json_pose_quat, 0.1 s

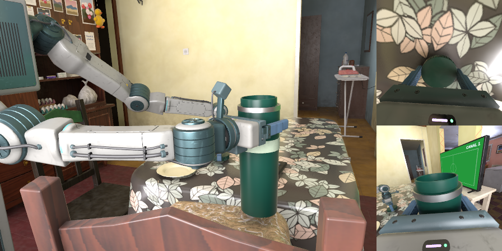R 828 151 314, 43 90 -1, 90 -43 0, 85. L 541 710 23, 1 0 -100, 21 -98 0, 85. Camera 927 -467 454, -41 89 -22, 91 41 -6
{"right": {"position": [0.828, 0.151, 0.314], "rotation": [0.377, -0.599, -0.379, -0.596], "gripper": 0.085}, "left": {"position": [0.541, 0.710, 0.023], "rotation": [0.001, 0.995, 0.104, 0.003], "gripper": 0.085}}

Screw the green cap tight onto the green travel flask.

{"right": {"position": [0.827, 0.151, 0.315], "gripper": 0.075}, "left": {"position": [0.554, 0.695, 0.052], "rotation": [0.001, 0.996, 0.090, 0.003], "gripper": 0.075}}
